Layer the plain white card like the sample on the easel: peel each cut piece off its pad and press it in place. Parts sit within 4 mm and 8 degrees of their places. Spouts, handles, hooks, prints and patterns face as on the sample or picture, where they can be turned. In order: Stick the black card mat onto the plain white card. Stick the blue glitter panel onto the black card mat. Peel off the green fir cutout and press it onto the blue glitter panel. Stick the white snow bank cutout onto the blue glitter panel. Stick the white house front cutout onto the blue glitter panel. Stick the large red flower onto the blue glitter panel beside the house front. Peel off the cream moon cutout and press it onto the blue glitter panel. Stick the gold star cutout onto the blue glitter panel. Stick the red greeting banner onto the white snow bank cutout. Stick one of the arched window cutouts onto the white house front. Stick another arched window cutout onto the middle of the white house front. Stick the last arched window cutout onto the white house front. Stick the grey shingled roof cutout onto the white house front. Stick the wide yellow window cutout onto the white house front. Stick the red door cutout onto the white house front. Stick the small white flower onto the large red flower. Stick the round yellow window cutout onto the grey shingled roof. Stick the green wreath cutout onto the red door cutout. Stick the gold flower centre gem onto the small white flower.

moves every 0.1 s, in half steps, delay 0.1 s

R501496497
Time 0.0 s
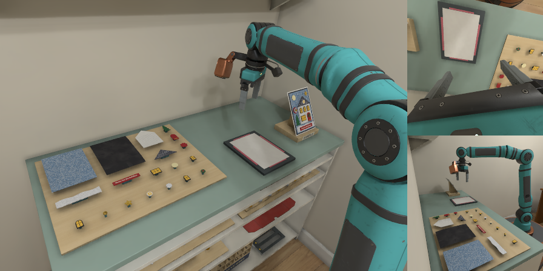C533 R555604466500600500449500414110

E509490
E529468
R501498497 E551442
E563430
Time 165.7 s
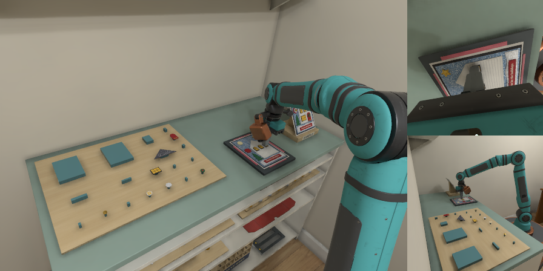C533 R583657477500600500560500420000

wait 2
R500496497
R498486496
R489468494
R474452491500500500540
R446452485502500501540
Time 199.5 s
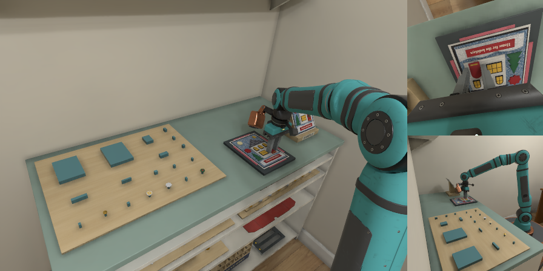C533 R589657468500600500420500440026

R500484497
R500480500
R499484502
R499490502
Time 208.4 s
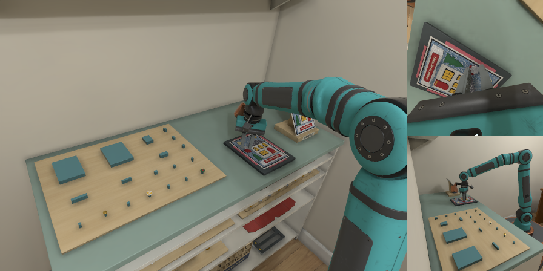C533 R562653465500600500401500514020

R509498505
hold
hold
hold
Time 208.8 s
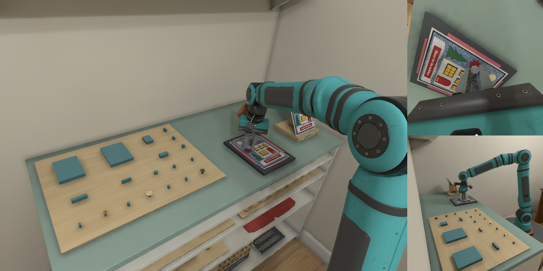C533 R564653466500600500401500514020

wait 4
R502506498
R502516498
R499522496
R499518496
R499510496
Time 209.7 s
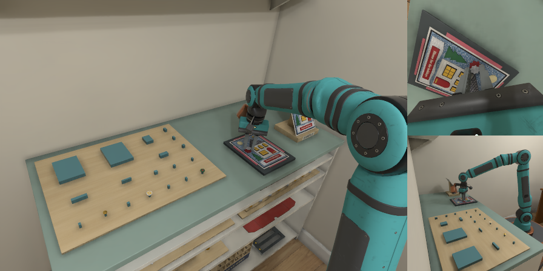C533 R564655466500600500401500514020

hold
hold
hold
R502498498500500500503
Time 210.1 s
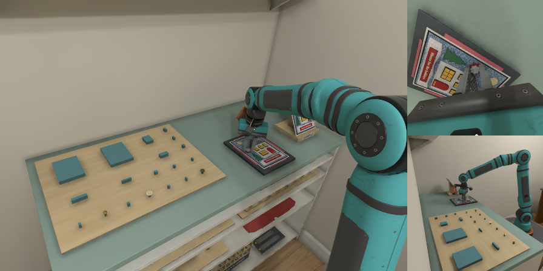C533 R564657466500600500401500514020

hold
R500496498
R500488498
R500480498
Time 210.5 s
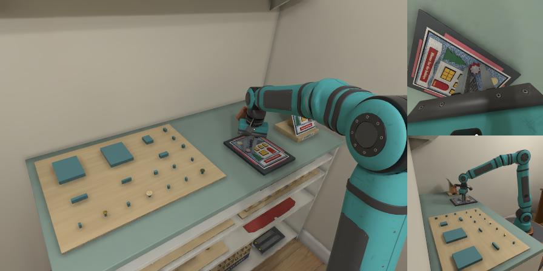C533 R563657466500600500401500514023

R502480498
hold
hold
hold
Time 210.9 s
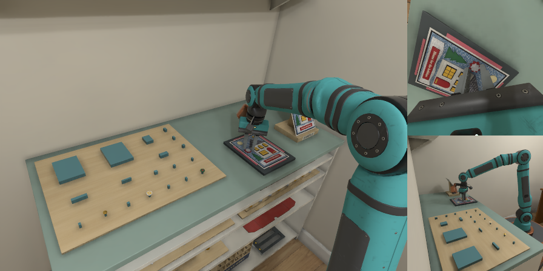C533 R564655466500600500401500514023

R499496496500500500477
hold
hold
R502498498
R502502498
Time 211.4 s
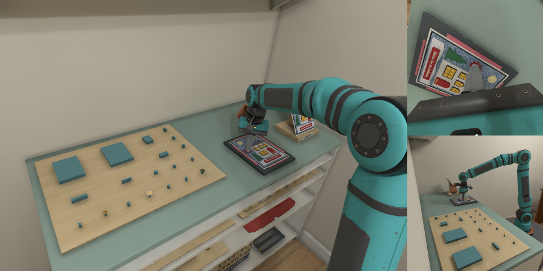C533 R563655466500600500401500514000

R502512498
R500514498
hold
R500504498
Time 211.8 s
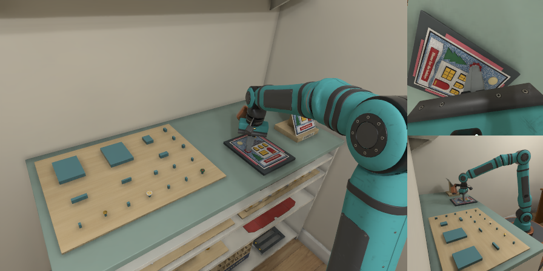C533 R564657466500600500401500514000

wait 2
R502494498
R499486496
R493468491500496500500
R481452482500492500530
R459452467500486500500
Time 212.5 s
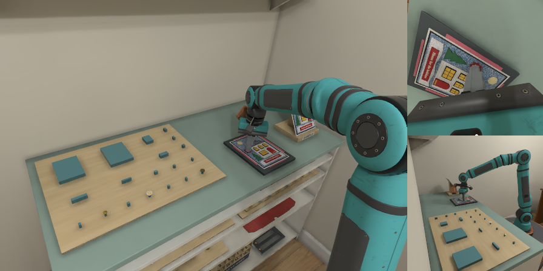C533 R563655465500600500401500514000

R439462451500480500500
R416478435500476500500
R406488423500474502500
R397494418500476502500
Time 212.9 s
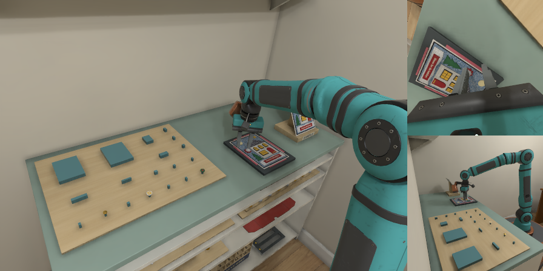C533 R553649457501600500400501502030

R396496416500476502500
R393498416500474500500
R393498415500474500500
R392498414500474502500
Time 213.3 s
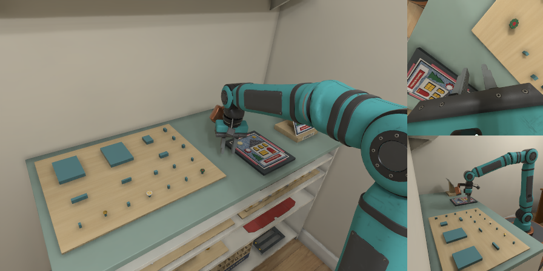C533 R538648446501600500401501490030

R393498414500474502500
R394498414498474502500
R394498415498474502500
R394498416499476502500
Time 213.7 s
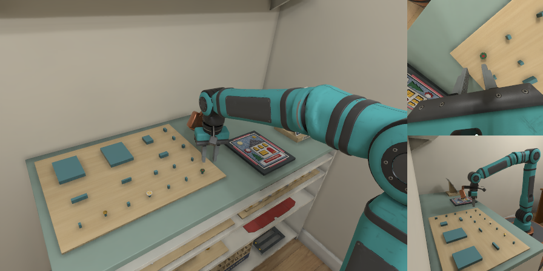C533 R520649432501600500403501475030

R394498416499476502500
R392498415499474502500
R391500414499474502500
R392502416499474502500
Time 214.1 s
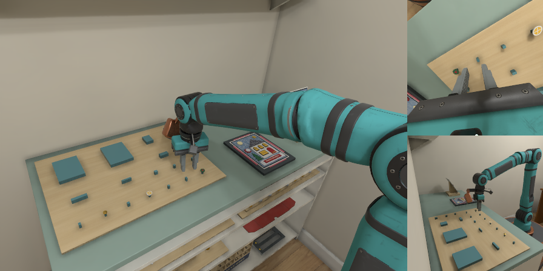C533 R502649419500600500408501461030

R395504418499474502500
R404506424499474502500
R415506434499476502500
R435504449499480502500
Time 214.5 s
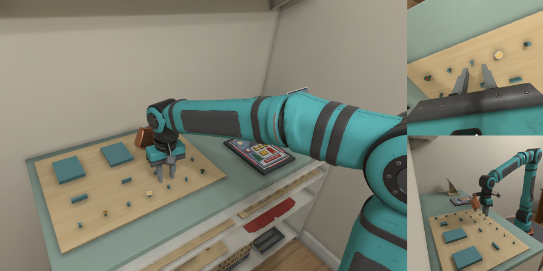C533 R483650404500600500416500446030

R455502463499486502500
R475502480500492500500
R488500489500496500500
hold
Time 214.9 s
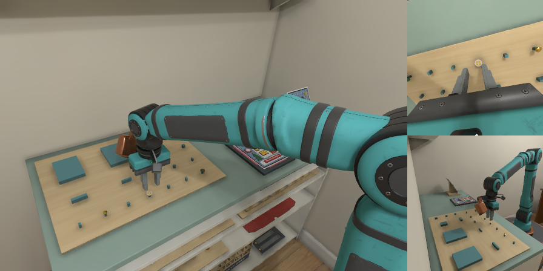C533 R476650398500600500420500440030

hold
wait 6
R502498501
hold
hold
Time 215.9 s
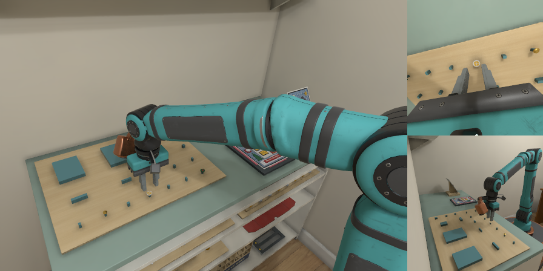C533 R476651398500600500421500439030

R501498498
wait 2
R500508493
R500516487
R500524487
R500526490
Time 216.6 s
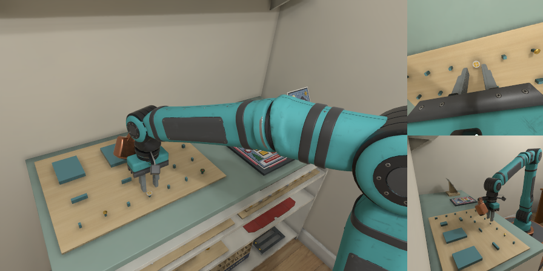C533 R475652397500600500421500439030

R501522496
R500516497
R501508498
hold
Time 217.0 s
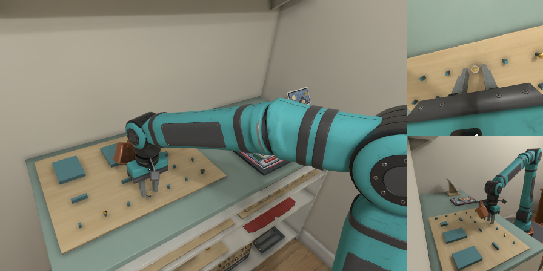C533 R475656396500600500421500439030

hold
hold
R500498500500500500486
hold
hold
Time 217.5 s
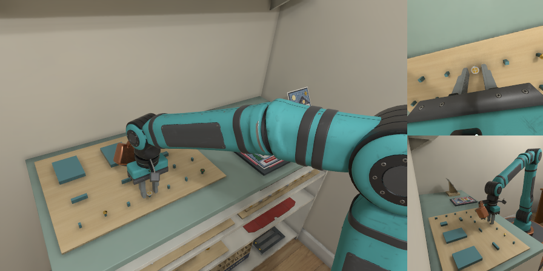C533 R475656396500600500421500439020

hold
hold
R501492498
R503484500
R511468506
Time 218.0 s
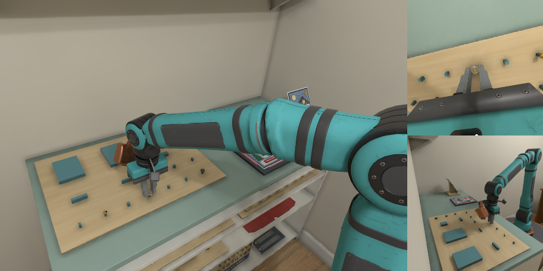C533 R475656396500600500421500439017

R521456516
R542456534
R563466553
R584482572
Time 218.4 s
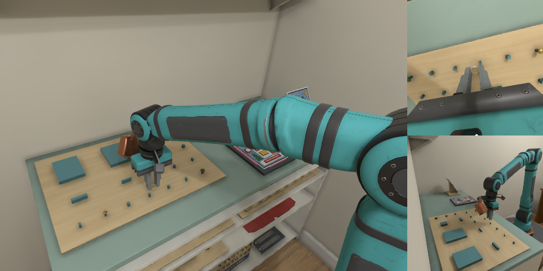C533 R481650401500600500421500439017

R598490583
R606496589500502500500
R609498591
R609498591
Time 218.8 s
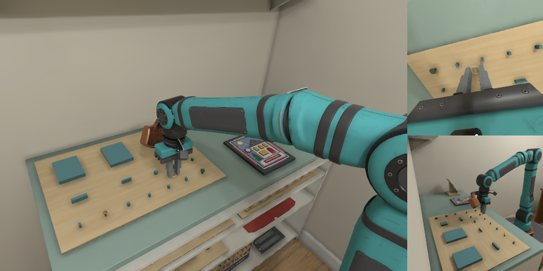C533 R495649413500600499420499440017

R609498592
R610498593
R610498593
R610498593
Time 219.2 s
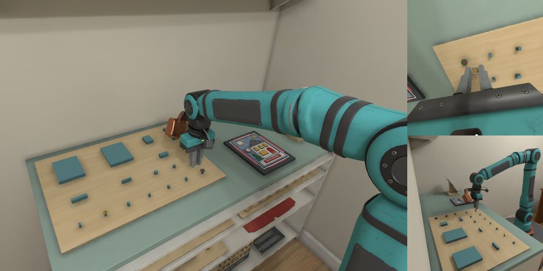C533 R515649431499600499420499440017

R609498592
R609498592
R609498592
R609498592
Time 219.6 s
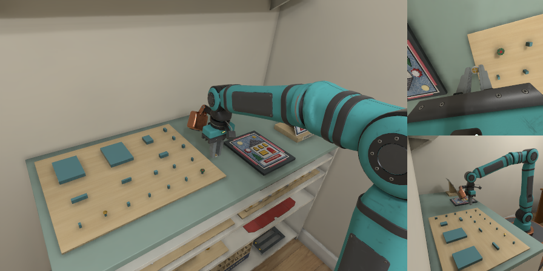C533 R530649444499600499420499440017

R609498592
R610500593
R610504593
R610508593
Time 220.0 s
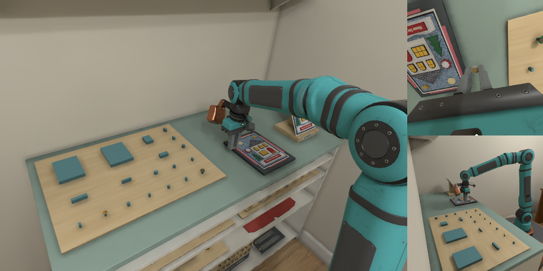C533 R548649459499600499420499440017

R607512590
R598514583
R584514571
R565510554
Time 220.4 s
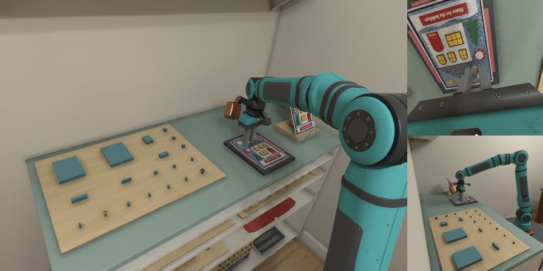C533 R565651474499600499420499440017

R545508536
R526502519
R514500508
hold
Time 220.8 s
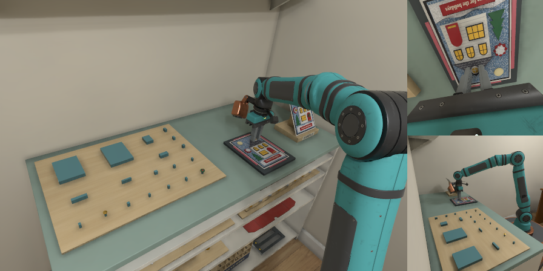C533 R572653480500600500420500440017

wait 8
R500496497
hold
hold
R500506497
R500516497
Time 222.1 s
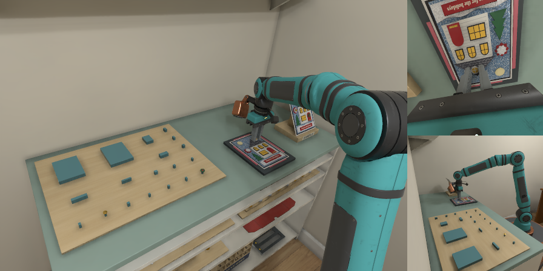C533 R573653481500600500420500440017

R500520497
R500516497
R500508497
hold
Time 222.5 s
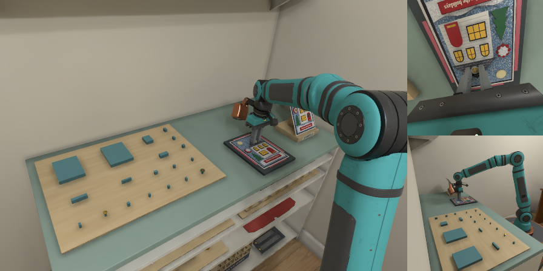C533 R572656480500600500420500440017

hold
hold
R500496497500500500503
hold
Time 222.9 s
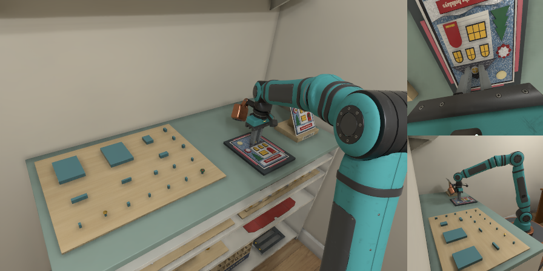C533 R572656480500600500420500440018

hold
R501488498
R501482498
hold
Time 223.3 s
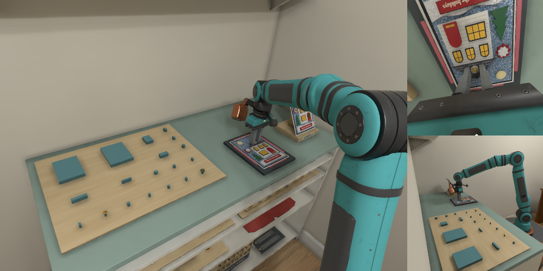C533 R572656480500600500420500440020

hold
hold
R501498498500500500479
hold
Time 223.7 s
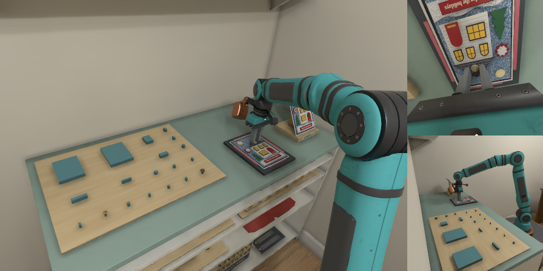C533 R572655480500600500420500440020

hold
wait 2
R500500497
R500502497
R500504497
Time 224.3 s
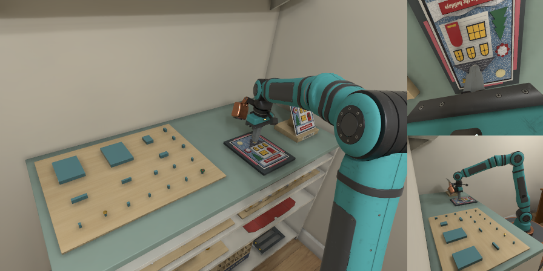C533 R572655481500600500420500440000

R501504498
R501504498
hold
hold
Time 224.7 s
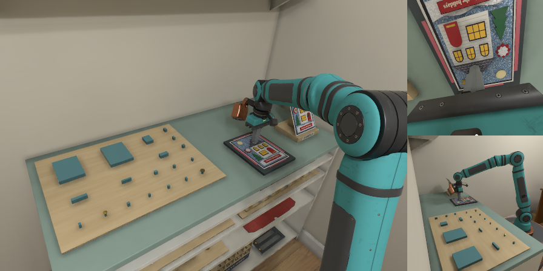C533 R572656481500600499420500440000

R501500498
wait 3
R500494497
R500486497
R493470490
R483456480500500500529
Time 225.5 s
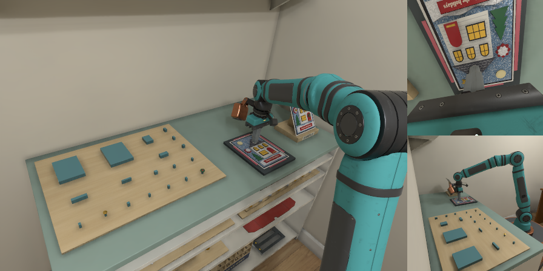C533 R572655481500600499420500440000

R463456462
R445466446
R427480428
R413488415
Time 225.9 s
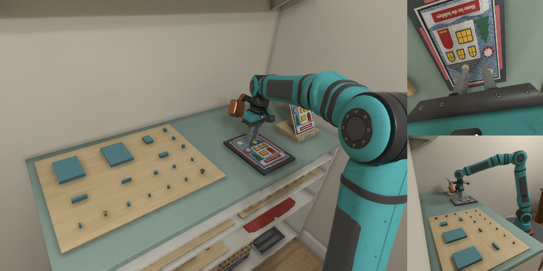C533 R566649475500600499420500440029

R407494408
R404496408
R402498407
R402496407
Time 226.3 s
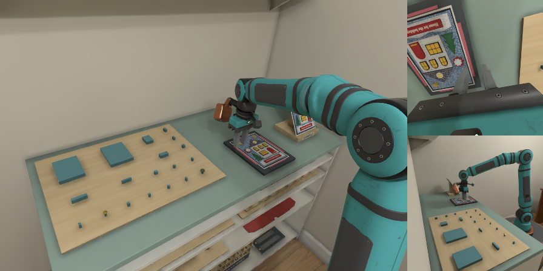C533 R549648458501600500420500440029

R403498405
R403498405
R405502407
R405504409
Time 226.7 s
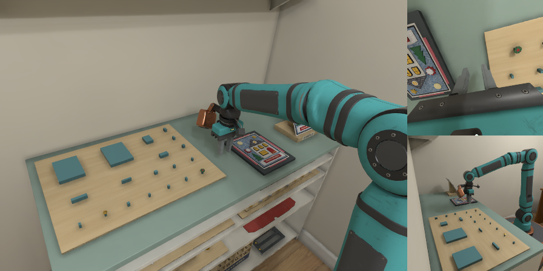C533 R533649443501600500420500440029

R413506415
R423506425500498500500
R443504442
R460502460
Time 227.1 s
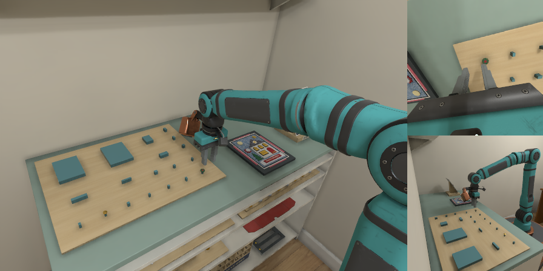C533 R520650432501600500420501439029

R477502477500500503500
hold
R496498495
hold
